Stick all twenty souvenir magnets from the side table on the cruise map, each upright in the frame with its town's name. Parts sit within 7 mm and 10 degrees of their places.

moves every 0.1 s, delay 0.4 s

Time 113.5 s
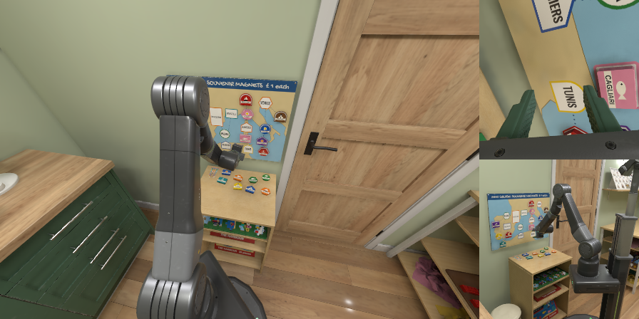C540 R497644432515553584528417548052e469533338 E460540

R483527493481496505500
R482526493480497503500
R482525494481498501500
R483524493481499501500
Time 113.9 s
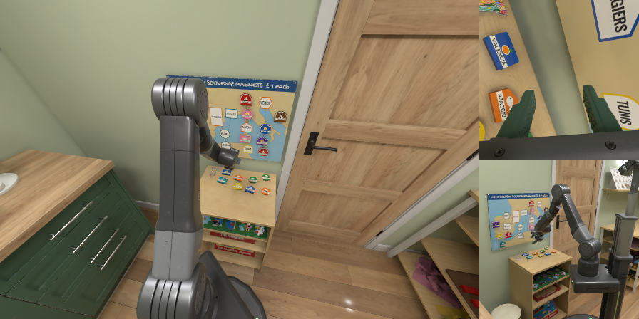C540 R491655430506572569532433567052e468535341 E460540

R484522492481500501500
R484520491480501501500
R484519491480502500500
R485518490481502501500
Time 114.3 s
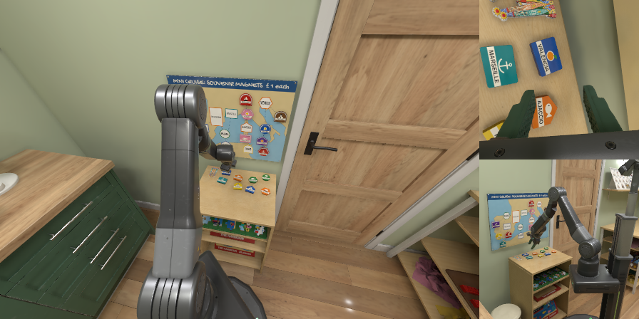C540 R483666427501589546531456584052e465540347 E460540

R487515488482501501500
R490511488485501501500
R492508491488501501500
R495504494493501501500
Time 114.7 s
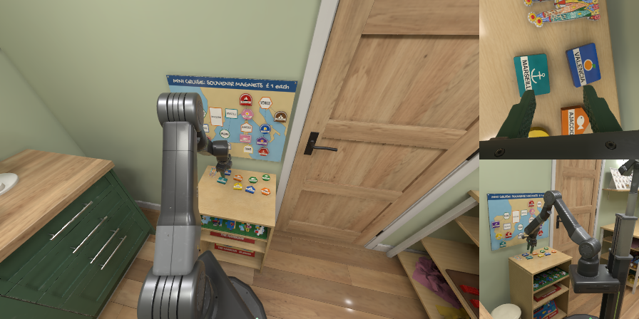C540 R476676423501599515534486593052e461547354 E460540

hold
hold
R500499499500500500500
hold
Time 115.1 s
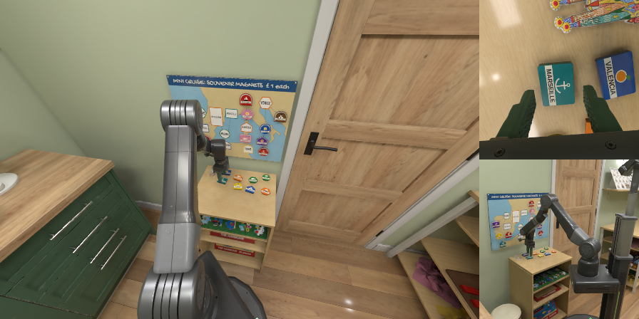C540 R473679420500600500535500594052e460552358 E460540

R500501499
R500507499
R500514499
R500515499
R500512499
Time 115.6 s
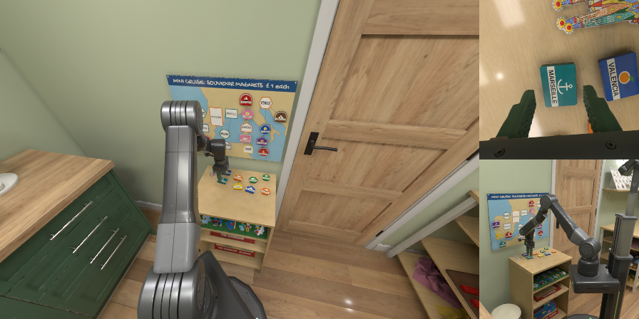C540 R473679420500600500535500594052e460553358 E460540

R500506499
hold
hold
R499499499500500500460
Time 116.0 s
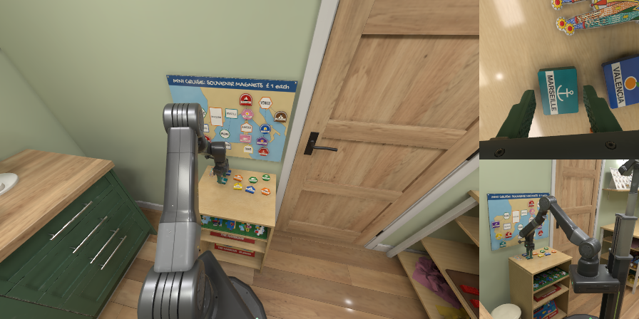C540 R473685420500600500535500594052e460556361 E460540

R499499499500500500460
R500499499500500500460
hold
R500499499500500500460
R500499499500500500490
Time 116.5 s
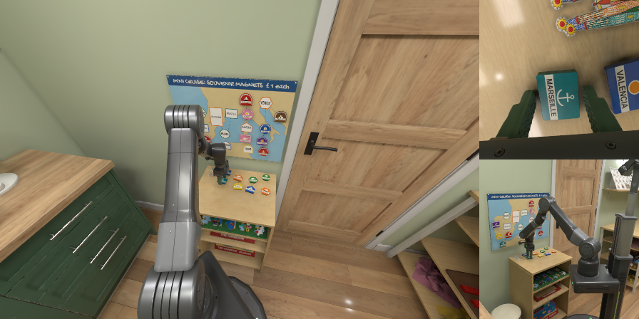C540 R473686420500600500535500594052e459557361 E460540

R500499499500500500490
R500499498500500500490
hold
hold
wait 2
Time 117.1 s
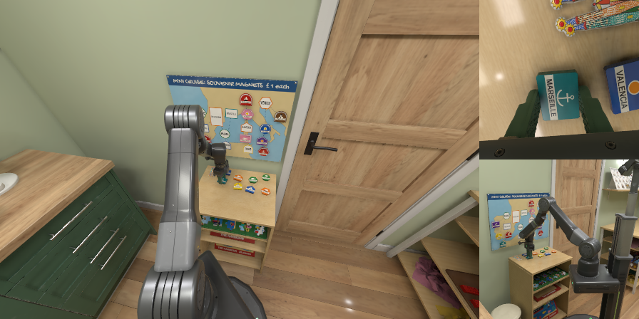C540 R473686420500600500535500594041e459557361 E460540

hold
R500490499505499499500
R501481500510498499500
R510472505515498498500
R521470510518498497500
R530466513519498497500
R534464514520498497500
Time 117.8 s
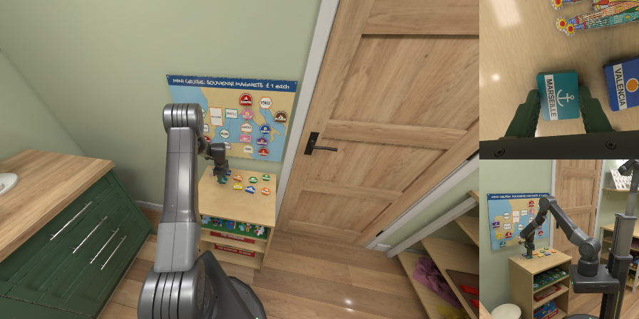C540 R474681420501600509533491594041e459552358 E460540

R536461514520498497500
R535459513519498496500
R532458511519498496500
R528457510520498496500
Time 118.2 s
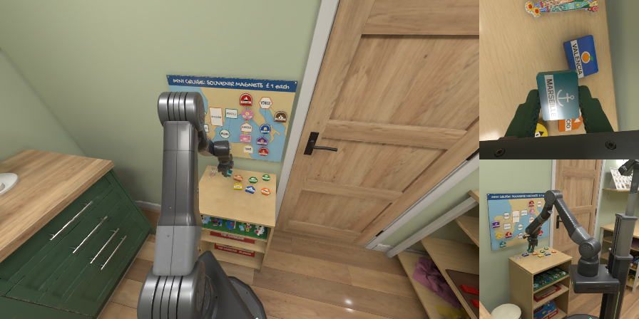C540 R485668426504594533530467589041e465542349 E460540

R521455508520499495500
R514454507519499495500
R506454506519499495500
R500454505519499495500
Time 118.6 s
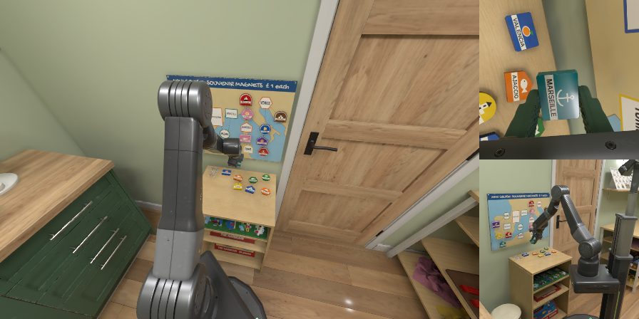C540 R498651431507580559525441577041e471534339 E460540

R494451505519500494500
R489447507519500494500
R484446509519500494500
R481446510519500494500
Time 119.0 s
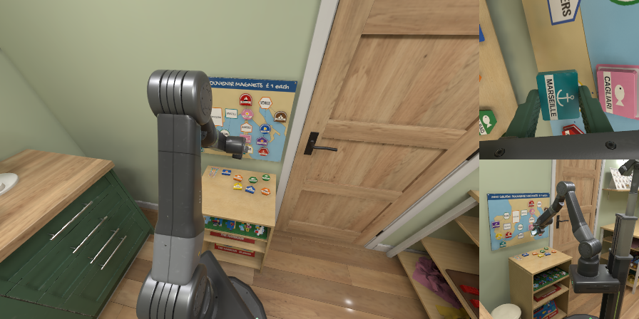C540 R502631434511560579519421558041e471528330 E460540

R480448511519500494500
R480450512519500494500
R482456514519500494500
R485464515518500494500
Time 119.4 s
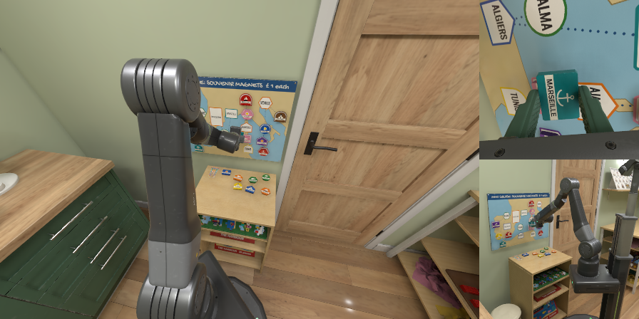C540 R496609438516534593511406533041e467522321 E460540

R492480515516500495500
R498493514512501496510
R501499509507501498507
hold
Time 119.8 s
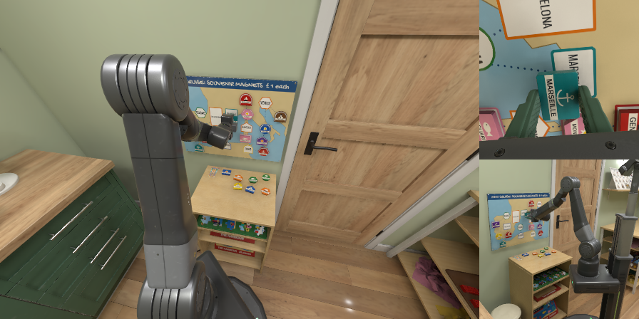C540 R489590444518507598503400507041e463522321 E460540

hold
hold
hold
hold
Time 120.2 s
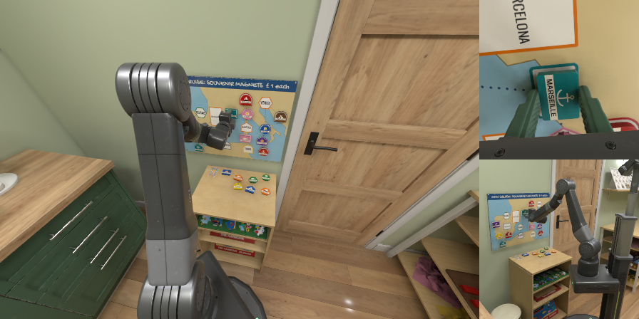C540 R489589448519495598499400495051e463525327 E460540

hold
R500500500497500500500
R500499502494500501500
R500498502495500501500
R500498501
R501501501
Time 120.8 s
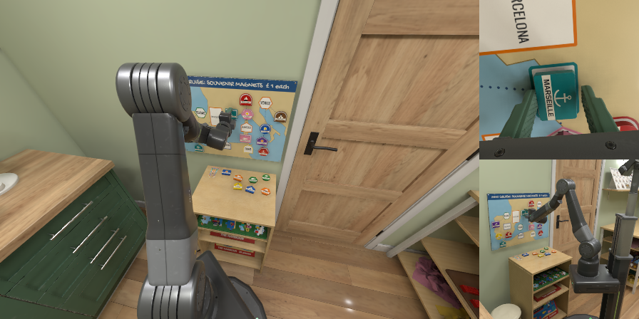C540 R489589449519497598499400497048e463525326 E460540

R501502502500500500508
hold
hold
hold
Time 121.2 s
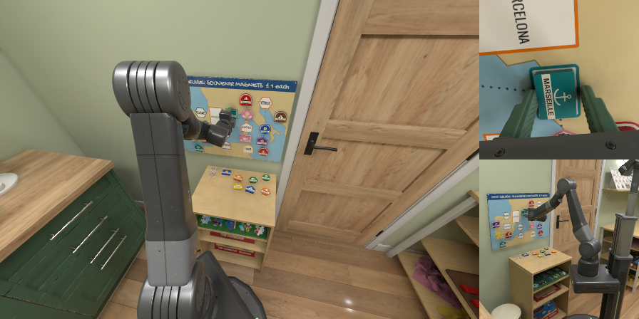C540 R489589450519501598500400501048e463524326 E460540

hold
hold
hold
hold
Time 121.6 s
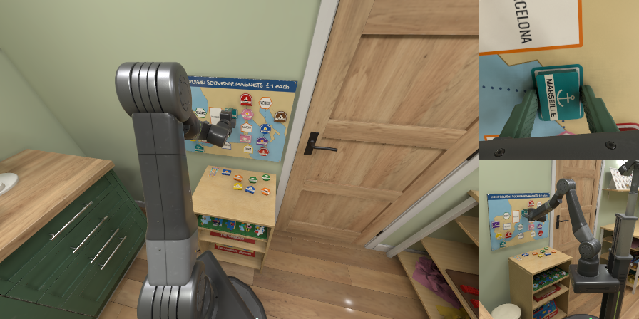C540 R489590451519502598500400502053e463525326 E460540

R498499490497499501500
R496500482494498501500
R497509478491498502500
R499522480487498503500
R501533481484497503500
R503540481483497503500
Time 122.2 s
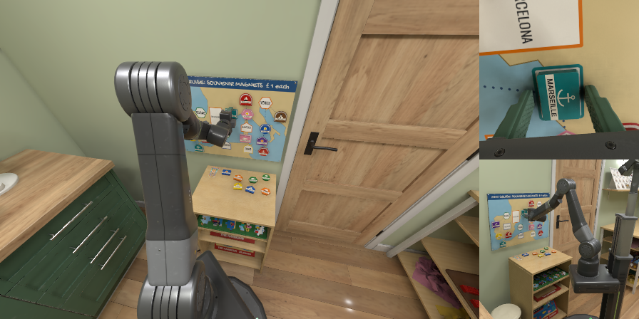C540 R489590448518505598501400504056e463523322 E460540

R505546482482497502500
R505549484480497502500
R506549485480497502500
R507548486481497501500
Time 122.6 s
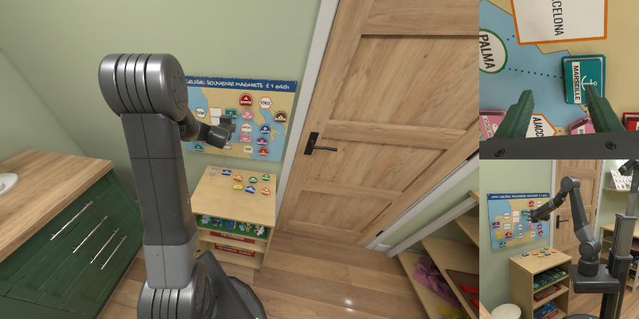C540 R489603439513527595504404527056e464521319 E460540

R508547487481497501500
R509544488481498501500
R510543487480499501500
R509543486480499501500
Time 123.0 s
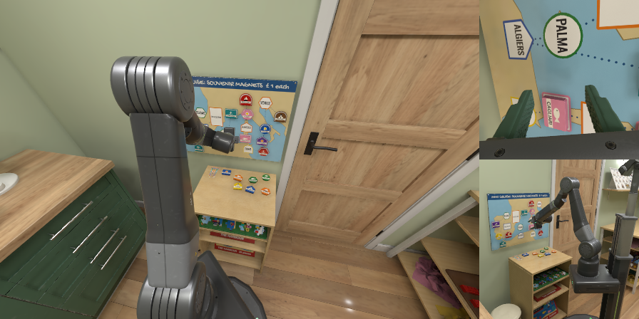C540 R491621434509551586505414551056e467524324 E460540

R507542485480500501500
R506541484481500501500
R504540483481500501500
R503539481481501502500
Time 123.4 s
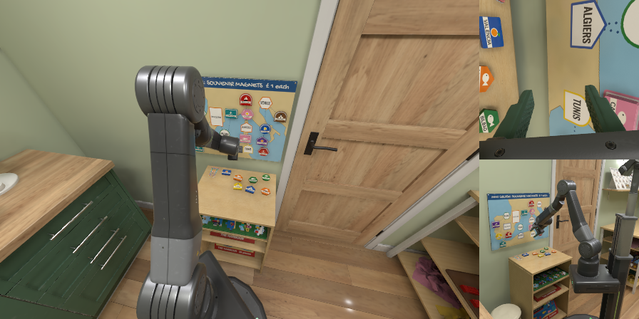C540 R495641429506573568504432573056e470529333 E460540

R502536480481501502500
R501533479481501502500
R500530479480501502500
R499527479481501502500
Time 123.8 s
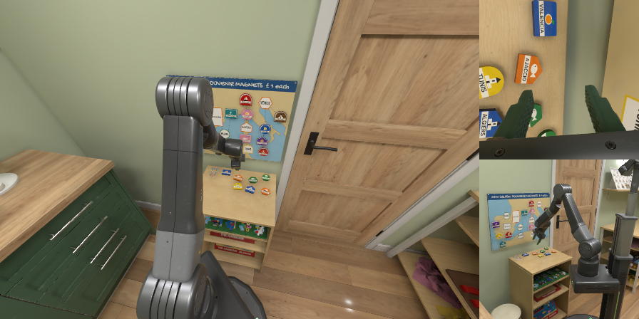C540 R497659422504590544505456590056e472536342 E460540

R499521480483501502500
R499515483486501502500
R499508490492501501500
hold
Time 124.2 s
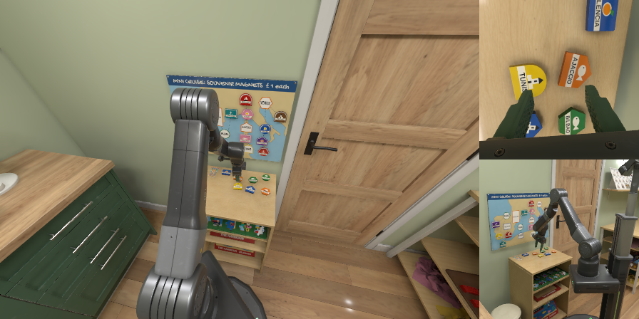C540 R498673413502599516508484598056e473545351 E460540

hold
hold
R500507499
R500515499
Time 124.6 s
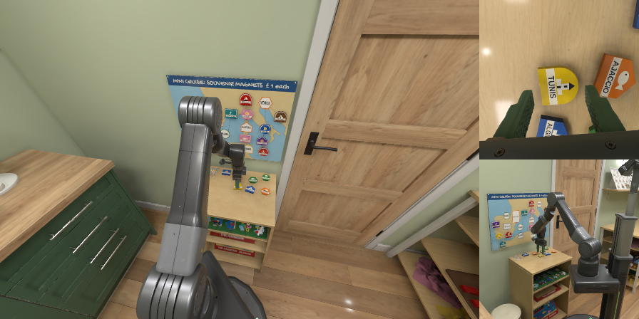C540 R497679408500600500509500600056e474549354 E460540

R500516499
R500511499
R500505499
hold
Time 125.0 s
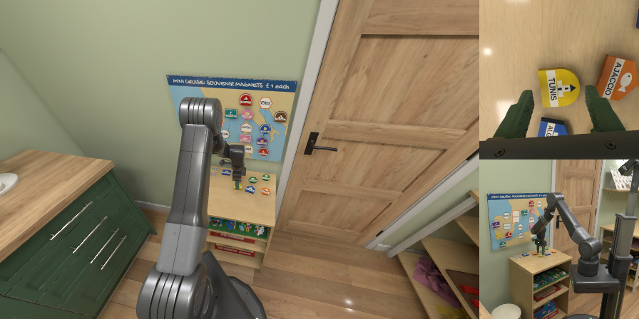C540 R497682408500600500509500600056e474551356 E460540

hold
R500499499500500500460
R500499499500500500460
R499499499500500500460
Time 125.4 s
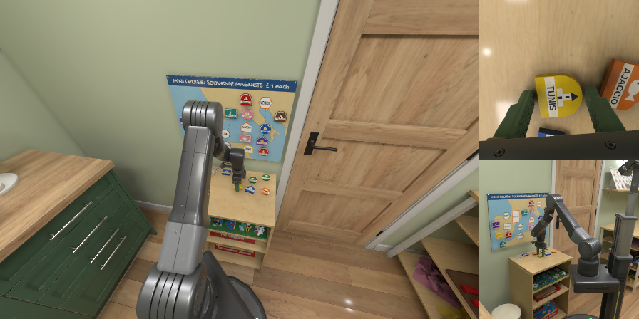C540 R498686408500600500509500600056e474553357 E460540

hold
hold
R500500499501500500490
R500500499501500500490
R500500499500500500490
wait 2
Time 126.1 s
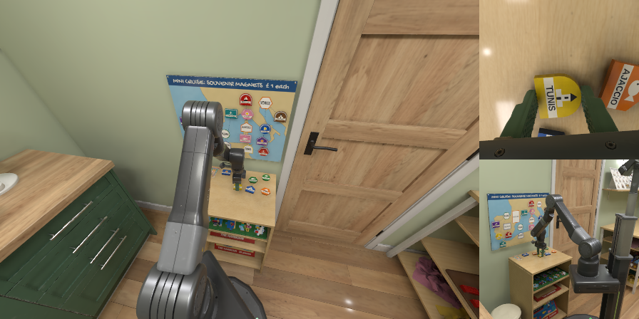C540 R497686408500600500509500600047e474553357 E460540

hold
hold
R500491499505501499500
R500482499510501498500
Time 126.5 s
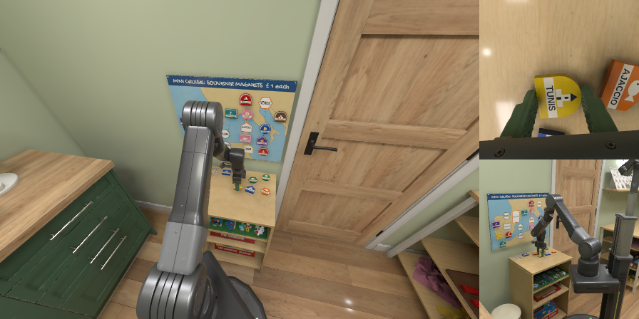C540 R497686408500600500509500600046e474553358 E460540

R501479501515500498500
R502482503518500497500
R503485504519501497500
R502486504520501498500
R502487505520501499500
R500487506520501499500
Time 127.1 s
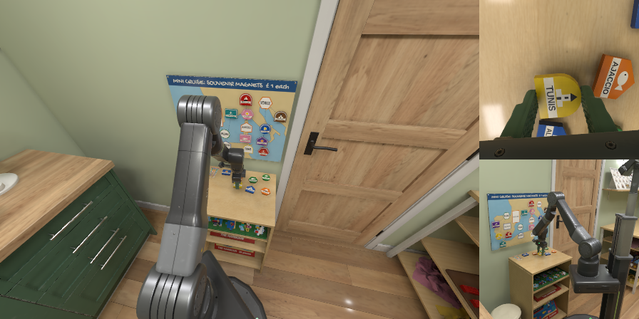C540 R498679409503598520510480598046e473544350 E460540

R499485508519501498500
R498484510519502496500
R499481514519503495500
R499479516519504495500
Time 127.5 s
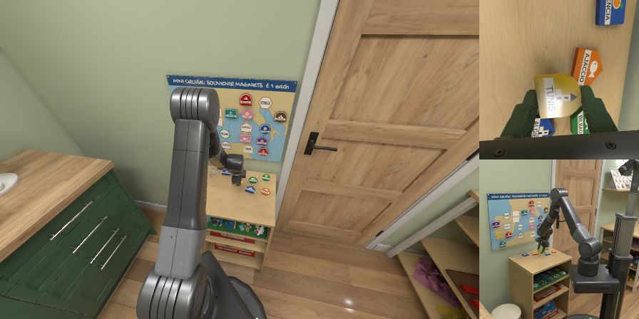C540 R499674411505590544511456589046e473540346 E460540

R501477518519503495500
R504476519519502495500
R508475521519501496500
R511476521520501496500
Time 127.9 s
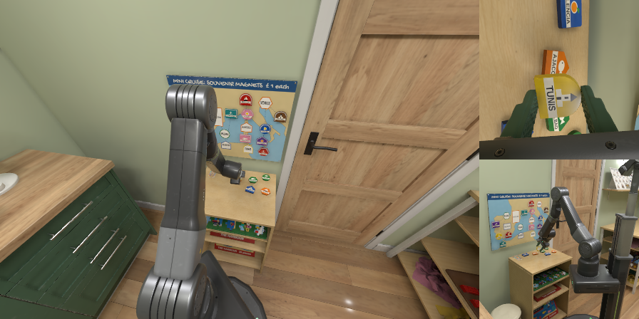C540 R498667417512574567510432573046e471539345 E460540

R513477520520501497500
R515477520520500497500
R516479519520499497500
R516481519520499497500
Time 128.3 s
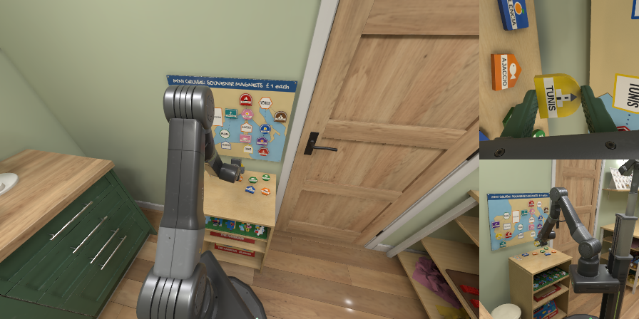C540 R501657425518552584507414551046e471541347 E460540

R514483518520500497500
R512486518519500497500
R509491517516499498500
R505497515513499498510
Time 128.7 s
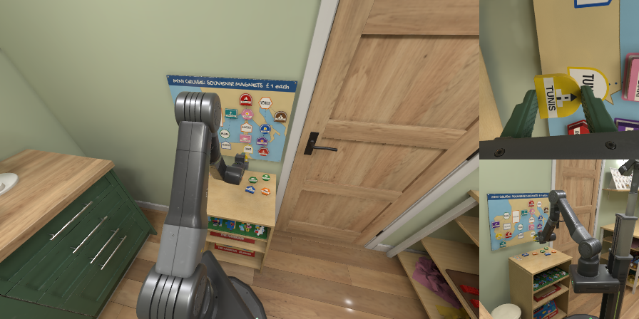C540 R508647435520521596503402521046e476548353 E460540

R501499508507499499507
hold
R500498498501500500500
R500499499
